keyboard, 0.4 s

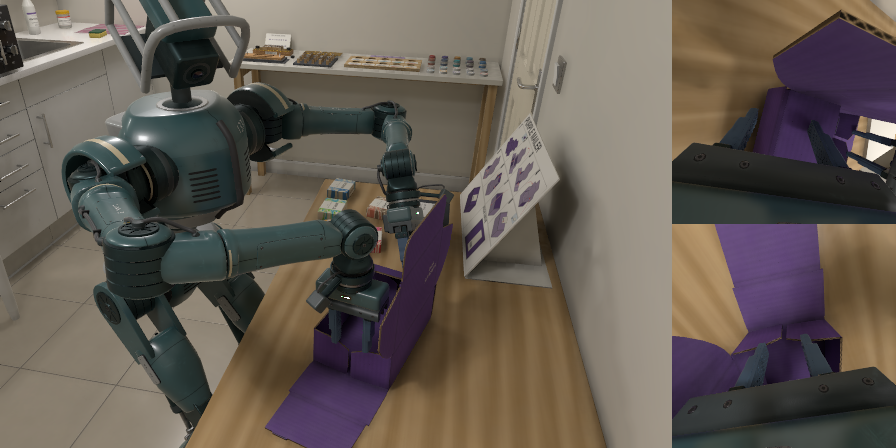R 36 620 683, 2 100 0, -90 2 43, 46. L 164 604 877, 15 84 -53, -39 -44 -81, 70. Base. Camera 706, 1 50 87, 100 -1 0

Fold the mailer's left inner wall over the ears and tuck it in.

R> z3 L> a12 f23 s19 i11 e2 l6 x16
